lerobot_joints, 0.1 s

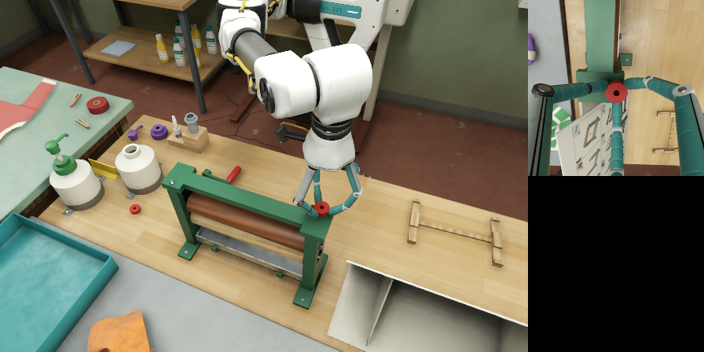R joints 109 -9 -89 36 -81 100 71, 631 168 262, 0 0 -100, -91 42 0, 24, tips 0 -18 198, 17 8 199, -15 11 199. Torso joints 289. Base. Camera 1041 282 830, -58 -33 -75, -45 89 -5
{"j1.pos": 108.8, "j2.pos": -9.2, "j3.pos": -88.8, "j4.pos": 36.3, "j5.pos": -81.2, "j6.pos": 100.0, "j7.pos": 71.3, "grip.pos": 13, "thumb_x.pos": 0.0, "thumb_y.pos": -17.7, "thumb_z.pos": 198.3, "index_x.pos": 17.0, "index_y.pos": 8.1, "index_z.pos": 199.0, "middle_x.pos": -14.6, "middle_y.pos": 10.6, "middle_z.pos": 199.0, "t1.pos": 289.3, "forward.pos": 0.0, "left.pos": 0.0, "turn_left.pos": 0.0}

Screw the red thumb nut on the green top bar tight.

{"j1.pos": 108.9, "j2.pos": -9.2, "j3.pos": -88.8, "j4.pos": 36.3, "j5.pos": -81.1, "j6.pos": 100.1, "j7.pos": 71.8, "grip.pos": 14, "thumb_x.pos": 0.0, "thumb_y.pos": -18.1, "thumb_z.pos": 198.1, "index_x.pos": 16.8, "index_y.pos": 8.8, "index_z.pos": 199.4, "middle_x.pos": -16.2, "middle_y.pos": 10.6, "middle_z.pos": 199.1, "t1.pos": 289.4, "forward.pos": 0.0, "left.pos": -0.1, "turn_left.pos": 0.0}
